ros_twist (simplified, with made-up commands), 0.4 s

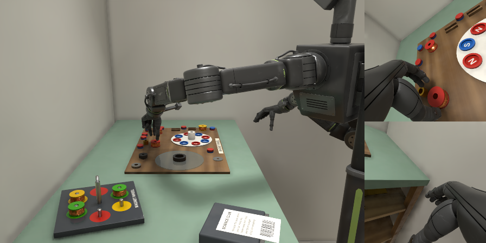R 431 -147 13, 20 29 -93, 98 -5 20, 81, tips 13 -10 103, 18 89 104, 3 90 105, -11 90 102, -24 88 86. L 531 414 54, 0 0 -100, -95 30 0, 47, tips 13 -9 104, 20 -69 105, 5 -69 105, -8 -34 56, -18 -33 50. Base. Camera -411 1044 430, 75 -61 -27, -63 -77 -1

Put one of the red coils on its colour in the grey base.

right_twist: {linear: {x: 0.000, y: 0.000, z: 0.000}, angular: {x: 0.00, y: 0.00, z: 0.00}}
right_gripper: {position: 0.081}
right_thumb: {thumb_x: 0.000, thumb_y: 0.000, thumb_z: 0.000}
right_index: {index_x: 0.000, index_y: 0.000, index_z: 0.000}
right_middle: {middle_x: 0.000, middle_y: 0.000, middle_z: 0.000}
right_ring: {ring_x: 0.000, ring_y: 0.000, ring_z: 0.000}
right_little: {little_x: 0.000, little_y: 0.000, little_z: 0.000}
left_twist: {linear: {x: -0.001, y: 0.000, z: -0.002}, angular: {x: 0.00, y: 0.00, z: 0.00}}
left_gripper: {position: 0.048}
left_thumb: {thumb_x: 0.000, thumb_y: 0.000, thumb_z: 0.000}
left_index: {index_x: 0.000, index_y: 0.000, index_z: 0.000}
left_middle: {middle_x: 0.000, middle_y: 0.000, middle_z: 0.000}
left_ring: {ring_x: 0.000, ring_y: 0.000, ring_z: 0.000}
left_little: {little_x: 0.000, little_y: 0.000, little_z: 0.000}
cmd_vel: {linear: {x: 0.000, y: 0.000}, angular: {z: 0.000}}
